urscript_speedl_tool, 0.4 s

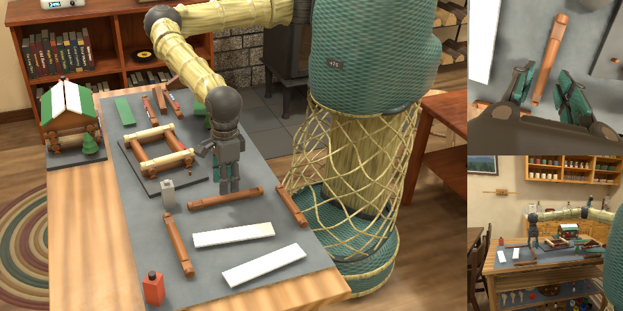R -26 772 984, 0 100 0, -32 0 95, 44. Base. Camera 851, 0 57 82, 100 1 0

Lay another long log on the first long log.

speedl(in_tool([-0.001, 0.002, 0.100, 0.02, 0.01, 0.00]), a=5)
rq_move(155)
set_base([0.000, 0.000, 0.000])
